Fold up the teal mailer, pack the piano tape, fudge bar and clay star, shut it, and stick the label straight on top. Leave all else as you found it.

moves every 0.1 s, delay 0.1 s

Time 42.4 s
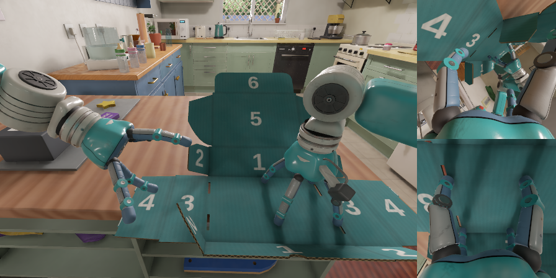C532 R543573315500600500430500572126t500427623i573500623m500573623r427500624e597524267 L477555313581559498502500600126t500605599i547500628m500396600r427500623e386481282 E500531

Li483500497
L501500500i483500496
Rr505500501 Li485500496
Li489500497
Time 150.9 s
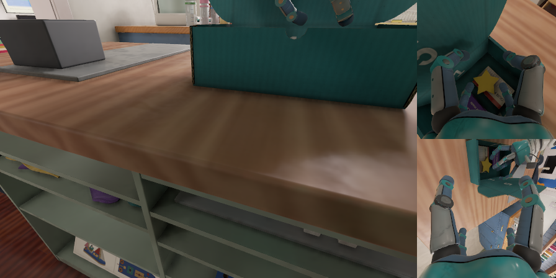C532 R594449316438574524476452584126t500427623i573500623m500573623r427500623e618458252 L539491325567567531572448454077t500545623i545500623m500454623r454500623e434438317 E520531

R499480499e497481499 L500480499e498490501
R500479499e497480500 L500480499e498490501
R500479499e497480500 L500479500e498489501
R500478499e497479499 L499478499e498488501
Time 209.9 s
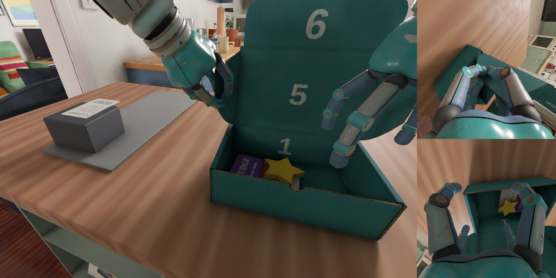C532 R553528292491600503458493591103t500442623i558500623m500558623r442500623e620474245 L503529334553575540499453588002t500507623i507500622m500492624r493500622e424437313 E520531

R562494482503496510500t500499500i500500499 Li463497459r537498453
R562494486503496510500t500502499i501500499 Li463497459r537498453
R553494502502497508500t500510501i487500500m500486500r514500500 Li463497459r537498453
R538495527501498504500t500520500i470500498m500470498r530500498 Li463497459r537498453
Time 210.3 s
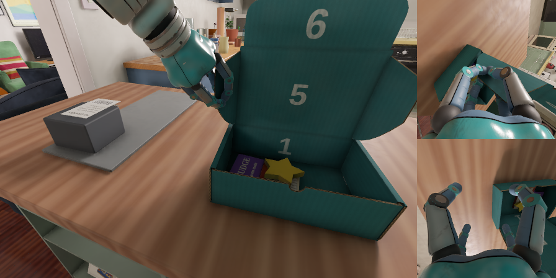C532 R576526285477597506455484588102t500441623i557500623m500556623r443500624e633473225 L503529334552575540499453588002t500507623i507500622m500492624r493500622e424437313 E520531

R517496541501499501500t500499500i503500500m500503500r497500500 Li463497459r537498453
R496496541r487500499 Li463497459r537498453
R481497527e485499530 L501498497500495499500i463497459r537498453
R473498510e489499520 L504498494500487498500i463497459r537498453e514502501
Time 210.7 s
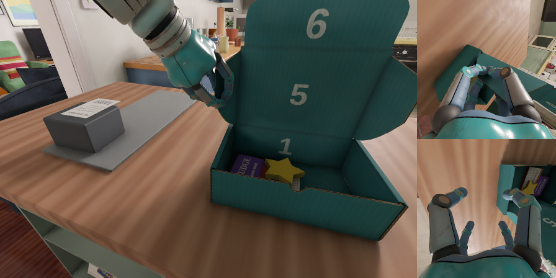C532 R584524301473596507454481587093t500445624i552500624m500552624r448500624e629474233 L503529334552575541498453588002t500507623i507500622m500492624r493500622e425437313 E520531

R475498498m500503499 L507498491500481498500i463497459r537498453e521505503
R482499494 L509499490501477498500i463497459r537498453e527508504
R487500494 L509501490502475498500i463497459r537498453e533511503
R488501494 L510501490503474497500i463497458r537498453e538512501
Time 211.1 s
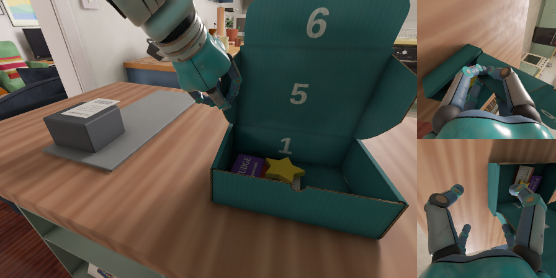C532 R575524301474596507454481587099t500443624i557500623m500556623r444500623e627474235 L505529332541574554476452584002t500507623i507500622m500492624r493500622e433438314 E520531

R489501494m500501500 L510501490504475496500i463497458r537498453e538514499
R489502494 L509501491505478495500i463497458r537498453e536514497
R490503494 L506503492507484495500i463497458r537498453e529517498
R492504492m500501500 L501505491511492495500i463497458r537498453e523518499
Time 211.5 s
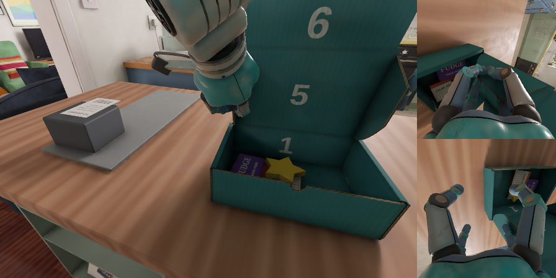C532 R570525299474596508454481587099t500443623i557500623m500556623r444500623e627475236 L509530328521567571443449564002t500507623i507500622m500492624r493500622e452445313 E520531

R493507489 L498508491513498495500i463497458r537498453
R495508488 L497509491514500495500i463497458r537498453
R497509488 L497510491515501495500i463497458r537498453
R498510489 L497511491516501495500i463497458r537498453
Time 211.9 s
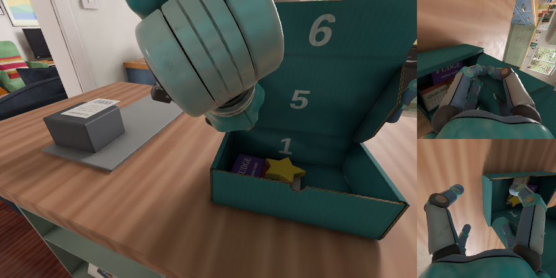C532 R568529295474596508454481587100t500443623i557500623m500556623r444500623e628477234 L509534325521550584437441551002t500507623i507500622m500492624r493500622e462455312 E520531

R499509491m500502500 L497511493515501495500i463497458r537498453
R499508492 L497510495513502497500i463497458r537498453
R499505495 L497507497509503498500i463497459r537498453
L498504498i463497459r537498453
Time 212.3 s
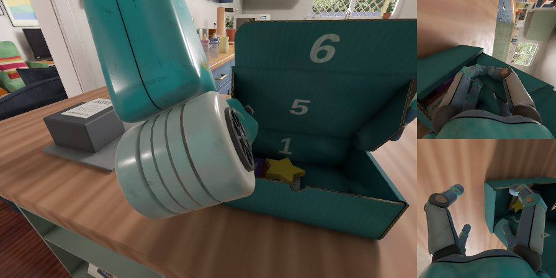C532 R567534291474596508454481587100t500443623i557500623m500557623r444500623e629479232 L508538322525530592435435540002t500507623i507500622m500492624r493500622e468465310 E520531

R500499499 Li463497459r537498453
Li463497458r537498453
Li463497458r537498453
R501498500m500501499 Li463497458r537498453
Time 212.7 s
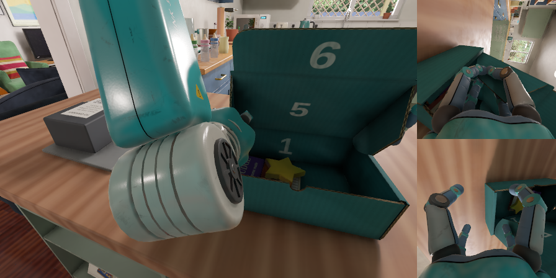C532 R567534291474596508454481587100t500443623i557500623m500557623r444500623e629479232 L508538322527528592435435539002t500507623i507500622m500492624r493500622e469466310 E520531

R511490501 Li463497458r537498453
R525479502 Li463497458r537498453
R526466513499500498500 Li463497458r537498453
R519456527497500496500m500500501 Li463497458r537498453
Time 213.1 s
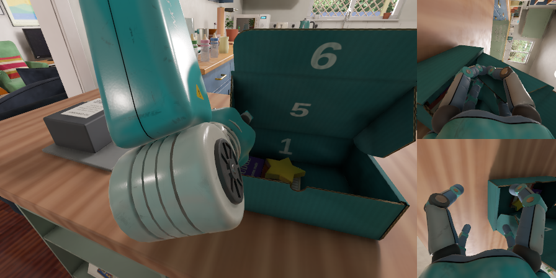C532 R573530291474596508454481587101t500443623i557500623m500557623r444500623e630476229 L508538322527528592435435539001t500507623i507500622m500492624r493500622e469466310 E520531

R512450536496500494500 Li463497458r537498453
R511450538496500494500 Li463497458r537498453
R502453537497500493500m500499500 Li463497458r537498453
R488458535497500493500 Li463497458r537498453
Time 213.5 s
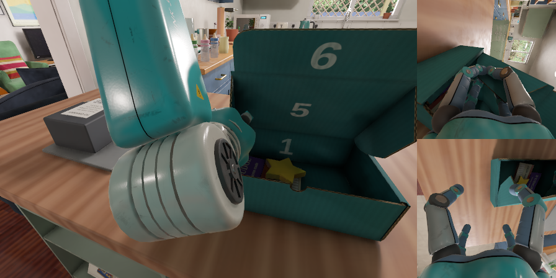C532 R580510305480598503453488588101t500443623i557500623m500558624r444500623e624466240 L508538322527529592435434539001t500507623i507500622m500492624r493500622e469466310 E520531

R467473529497500493500e459477538 Li463497458r537498453
R448490520497499493500 Li463497458r537498453
R440499515497500493500 Li463497458r537498453
R438501514497500494500 Li463497458r537498453
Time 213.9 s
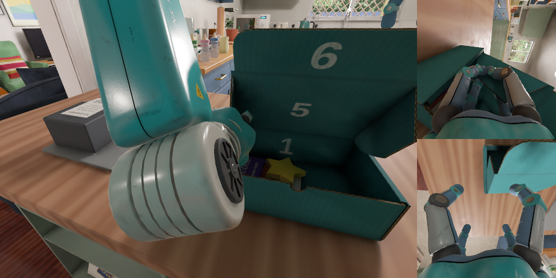C532 R567498318490599497452498588100t500443623i557500623m500557623r444500623e607457257 L508538322527529592435434539001t500507623i507500622m500492624r493500622e469466310 E520531

R441503511498500496500 Li463497458r537498453
R446506506499500497500 Li463497458r537498453
R464510495498500499500 Li463497458r537498453
R482513483497500500500 Li463497458r537498453
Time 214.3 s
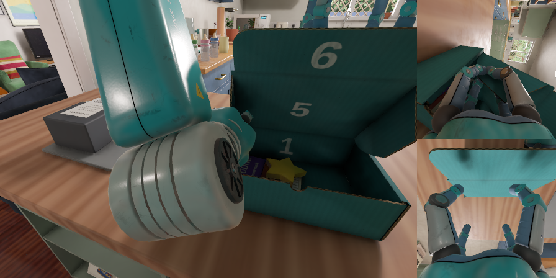C532 R542500322497600493452505588100t500443623i557500623m500557623r444500623e585457268 L508538322527529592435434539001t500507623i507500622m500492624r493500622e469466310 E520531

R493514481495500502500 L500499500500500500500i463497458r537498453
R497513485494500502500e505507499 Li463497458r537498453
R497513489493500502500 L499499501i463497458r537498453
R497514491494500502500 Li463497458r537498453
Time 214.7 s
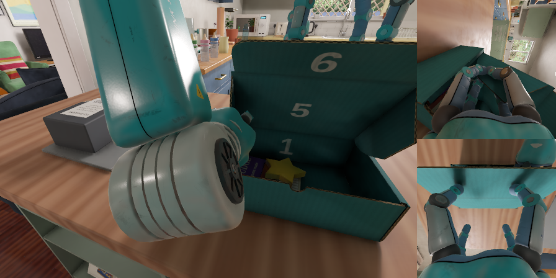C532 R536506316496599486452510587100t500443623i556500623m500557623r444500623e585460268 L508538322527529592436434539001t500507623i507500622m500492624r493500622e469466310 E520531

R498515493494500502500 Li463497458r537498453
R499515495495500501500 Li463497458r537498453
R499513497496499501500 Li463497458r537498454
R499512498 Li463497458r537498454
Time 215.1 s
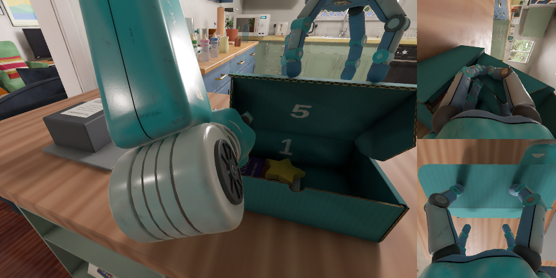C532 R536513313493597477452517586100t500443623i557500623m500557623r444500623e585465269 L508538322527529592436434539001t500507623i507500622m500492624r493500622e469466310 E520531

R499509498 Li463497458r537498454
R500506499501500499500 Li463497458r537498454
R500504499502500499500 Li463497458r537498454
Ri499500500 Li463497458r537498454
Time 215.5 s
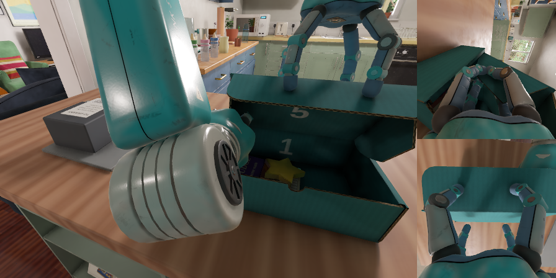C532 R536517313492597475451518585100t500443623i558500623m500557623r444500623e584468269 L508539322527529592436434539001t500507623i507500622m500492624r493500622e469466310 E520531

Li463497458r537498454
Li463497458r537498454
Ri498500500 Li463497458r537498454
R498504497503501499500 Li463497458r537498454
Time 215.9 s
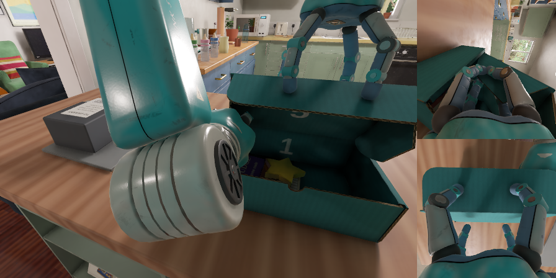C532 R535517313493597476451518585100t500443623i558500623m500557623r444500623e584468269 L508539322527529592436434539001t500507623i507500622m500492624r493500622e469466310 E520531

R496508493505502498500 Li463497458r537498454
R497509494505502498500t500501500 Li463497458r537498454
R499508498505501499500 Li463497458r537498454
R500507500i497500501 Li463497458r537498454
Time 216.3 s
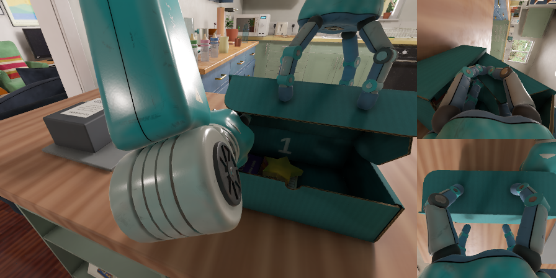C532 R534519311494598480453514587100t500443623i559500622m500557623r444500623e586468268 L508539322527528592436434539002t500507623i507500622m500492624r493500622e469466310 E520531

Ri496500502 Li463497458r537498454
R500502500t500501500i495500502 Li463497458r537498454
R500497498501501499500 Li463497458r537498454
R499492498500501499500i494500502 Li463497458r537498454
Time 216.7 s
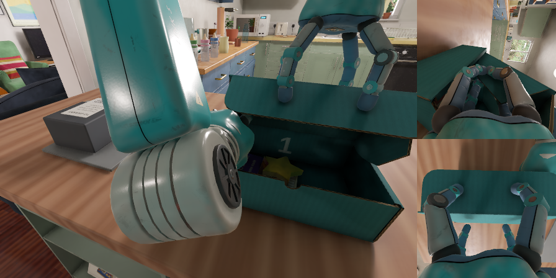C532 R535518311493598481453514587100t500443623i559500623m500557623r444500623e587468268 L508538322527527592435434538001t500507623i507500622m500492624r493500622e469466309 E520531

R499489498499500499500 Li463497458r537498454
R500488499i494500501 Li463497458r537498454
R501489501 Li463497458r537498454
R501492501 Li463497458r537498454
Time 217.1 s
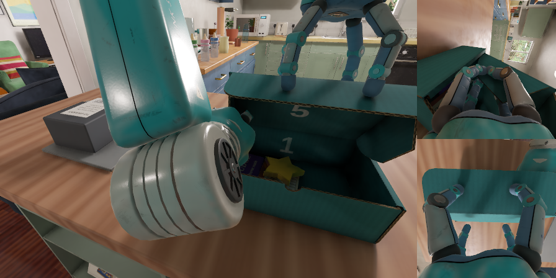C532 R534514311493598479453515587100t500444623i557500624m500557623r444500623e587467268 L508538322527528592435434539002t500507623i507500622m500492624r493500622e469466310 E520531

Li463497458r537498454
Li463497458r537498454
Li463497458r537498454
Lt500483488i466497465m500527481r534499462
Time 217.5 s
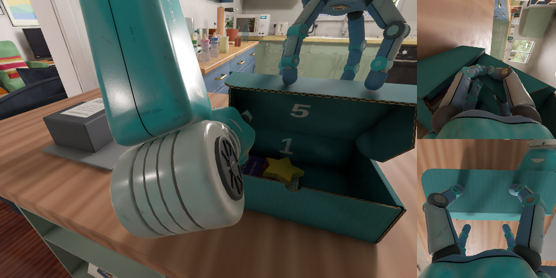C532 R534513311493598479453515587100t500444623i557500624m500557623r444500623e586466268 L508538322527529592436434539002t500507623i507500622m500492624r493500622e469466310 E520531

Lt500492495i483498488m500512493r518499487
Lt500501500i501500500m500499500r499500500
Lt500502500i502500500m500498500r498500500
Lt500502500i503500500m500497500r497500500
Ri497500500 Lt500503500i503500500m500497500r497500500
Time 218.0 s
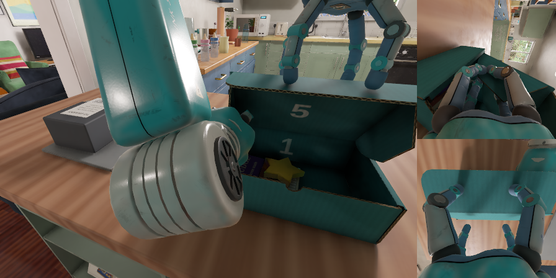C532 R534513311493598480453515587100t500444623i556500624m500557623r444500623e586466268 L508538322527529592435435539006t500509623i509500622m500490624r491500622e469466310 E520531

Lt500510500i510500500m500489499r490500500
Ri498500500 Lt500511500i512500501m500489499r488500501
Lt500510499i512500500m500493499r492500501
Lt500502500i509500501m500498500r497500501
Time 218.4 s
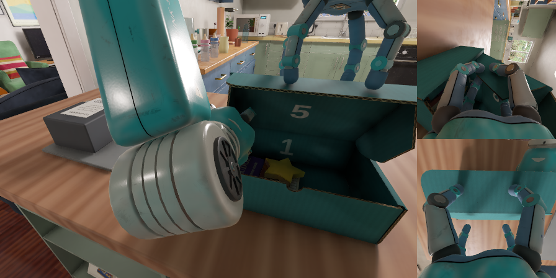C532 R534513311493598480453515587100t500444623i555500623m500557623r444500623e586466268 L508538322527528592435435539021t500518623i516500622m500483623r484500622e469466310 E520531

Ri499500500 Lt500499500
R500499499 Lt500497500m500501500r501500500
L499499498t500499500i504500500
Ri499500500 Lt500494497i491500496m500509496r509500496
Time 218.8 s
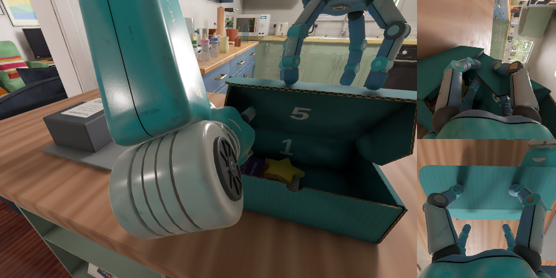C532 R535513311493598480453515587100t500444623i556500623m500557623r444500623e586466268 L508538322527529592435435539026t500520623i524500623m500481623r481500623e469466310 E520531

Lt500492497i487500496m500512495r512500495
Lt500493497m500509496r509500496
Ri500500501 Li494500498m500504498r504500498
Lt500499499i501500500m500498501r498500501
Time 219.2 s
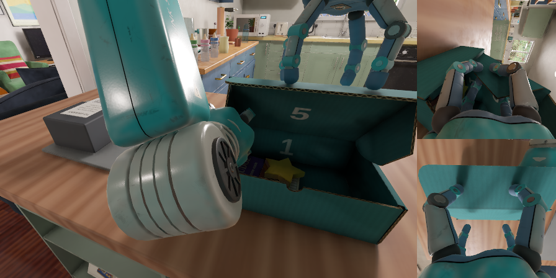C532 R535513311493598480453515587100t500444623i556500623m500557623r444500623e586466268 L508538322527529592435435539012t500515621i517500621m500490619r490500619e469466310 E520531

Lt500499500i501500501m500498502r498500502
L500498498i501501501m500498502r498500502
L496495489t500499500m500501500r501500500
Ri500500499 L491492478t500500499i499500499m500501498r501500498e507500496
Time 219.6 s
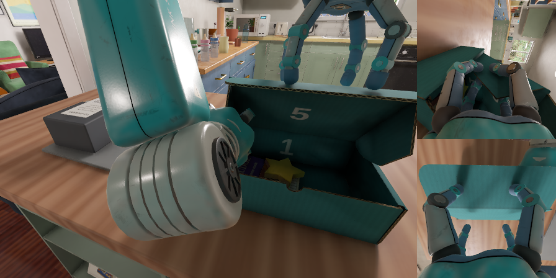C532 R535513311493598480453515587100t500444623i556500624m500557623r444500623e586466268 L508538322527529592435435539013t500516622i517500621m500489620r489500620e469466310 E520531

L488491472t500501499i500500499m500500498r500500498
L488491471t500503499i502500499m500497499r497500499
L482491475499502501500t500504500i504500500m500495501r495500501e510496494
L474490482499505503500t500511501i512500502m500485503r485500503e512484491
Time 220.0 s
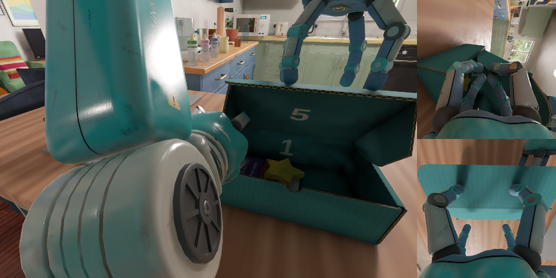C532 R535513311493598480453515587100t500444623i556500623m500557623r444500623e586466268 L503535311527529592435435539015t500518621i518500621m500489619r489500618e471467308 E520531

L467490497499507505500t500512502i511500502m500484504r484500504e502475497
Ri500500501 L463492511497509506500i509500502m500486503r486500503e486472505
L463495517496511507500i505500501m500491502r491500502e495465497
L475496516497510506500e496470496
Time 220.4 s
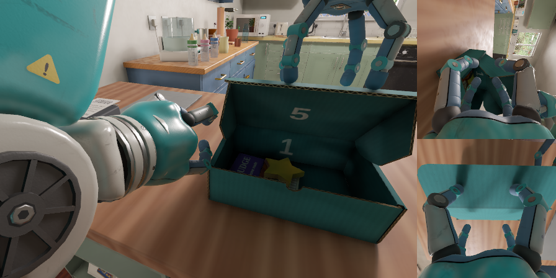C532 R535513311493598480453515587100t500444623i557500623m500557623r444500623e586466268 L490532309535534588444432548042t500529623i528500622m500474622r474500622e471457307 E520531

L491497509499505504500t500501500i502500500r497500500
Lt500501500m500498500r498500500
hold
L500498499
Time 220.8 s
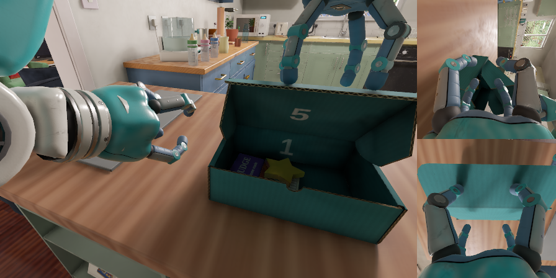C532 R535513311493598480453515587100t500444623i557500623m500557623r444500623e586466268 L484531314540538583453431555049t500531623i531500623m500469623r469500623e470449306 E520531

hold
Ri499500500
L501498507499503502500e477496511
L502497521497508505500e446485521
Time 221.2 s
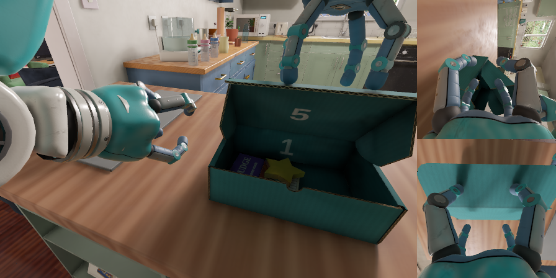C532 R535513311493598480453515587100t500444623i557500623m500557623r444500623e586466268 L484531314541539583454430555050t500531623i532500623m500468623r469500623e470449306 E520531

L502495532496511506500e428478520
Ri498500500 L503494535496514507500e428476511
L507494536495519511500e433474500
L510495537494523514500e442474493
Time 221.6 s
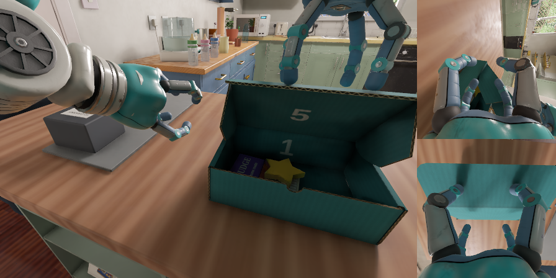C532 R535513311493598480453515587100t500444623i557500623m500557623r444500623e586466268 L486530330551550570477430567050t500531623i532500623m500468623r469500623e436438313 E520531

L511496535492526515500e457478490
L512497532491528517500e476483491
L516498530491529518500e493492496
L521500528491529518500
